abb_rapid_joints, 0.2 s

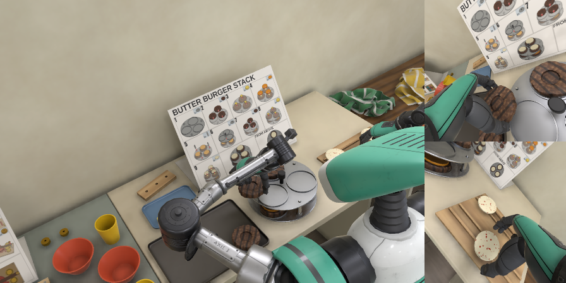R joints 108 102 -100 120 92 -52 -8, 436 -381 47, 0 0 -100, 91 42 0, 80, tips 15 -1 124, 23 94 126, 6 94 126, -10 40 66, -21 39 59. L joints 108 35 -90 117 63 -105 107, 483 81 115, 0 1 -100, -87 -49 0, 76, tips 15 -2 125, 24 -93 126, 6 -93 125, -10 -42 57, -22 -42 51. Torso joints 206. Base. Camera -290 501 1038, 71 -29 -64, -46 -88 -11
T_ROB_R: MoveAbsJ [108.0,102.1,-100.4,120.5,91.7,-52.1,-7.7], vmax, fine, tool0;
T_ROB_R: g_MoveTo 79.8;
T_ROB_R: Set_thumb [14.8,-1.0,124.3];
T_ROB_R: Set_index [23.4,93.9,125.6];
T_ROB_R: Set_middle [6.2,93.8,125.7];
T_ROB_R: Set_ring [-10.1,40.3,65.9];
T_ROB_R: Set_little [-21.1,39.0,59.5];
T_ROB_L: MoveAbsJ [107.8,34.6,-89.6,117.2,62.9,-104.6,107.1], vmax, fine, tool0;
T_ROB_L: g_MoveTo 76.1;
T_ROB_L: Set_thumb [15.1,-1.6,124.8];
T_ROB_L: Set_index [23.6,-92.9,126.2];
T_ROB_L: Set_middle [6.3,-92.6,125.4];
T_ROB_L: Set_ring [-9.6,-41.7,56.6];
T_ROB_L: Set_little [-21.7,-41.6,50.8];
Set_torso [206.4];
Set_base [0.0,0.0,0.0];

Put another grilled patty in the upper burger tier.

T_ROB_R: MoveAbsJ [107.9,102.1,-100.6,120.4,91.6,-51.9,-7.7], vmax, fine, tool0;
T_ROB_R: g_MoveTo 79.5;
T_ROB_R: Set_thumb [14.9,-0.6,124.3];
T_ROB_R: Set_index [23.6,94.4,125.6];
T_ROB_R: Set_middle [6.2,93.4,125.5];
T_ROB_R: Set_little [-20.7,39.0,59.7];
T_ROB_L: MoveAbsJ [109.8,28.4,-86.9,115.0,65.2,-103.1,102.5], vmax, fine, tool0;
T_ROB_L: g_MoveTo 61.7;
T_ROB_L: Set_thumb [15.3,-11.3,125.4];
T_ROB_L: Set_index [23.4,-90.0,126.6];
T_ROB_L: Set_middle [6.2,-87.5,125.2];
T_ROB_L: Set_ring [-10.6,-42.6,55.8];
T_ROB_L: Set_little [-21.4,-41.7,50.6];
Set_base [-0.1,0.2,0.0];
